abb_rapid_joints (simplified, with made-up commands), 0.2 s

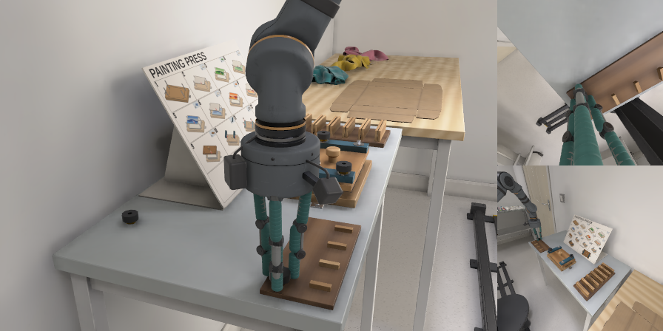R joints -18 -3 45 106 -8 34 3, 556 184 26, 0 0 -100, 16 -99 0, 27. Torso joints 732. Base. Camera 386 721 416, 34 -86 -37, -93 -36 -2
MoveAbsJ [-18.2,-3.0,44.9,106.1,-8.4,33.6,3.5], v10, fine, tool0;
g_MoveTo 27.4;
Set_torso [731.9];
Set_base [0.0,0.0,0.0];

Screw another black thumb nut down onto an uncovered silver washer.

MoveAbsJ [-18.2,-3.0,44.5,106.1,-8.5,33.9,3.4], v10, fine, tool0;
g_MoveTo 17.1;
Set_base [0.0,-0.2,0.0];
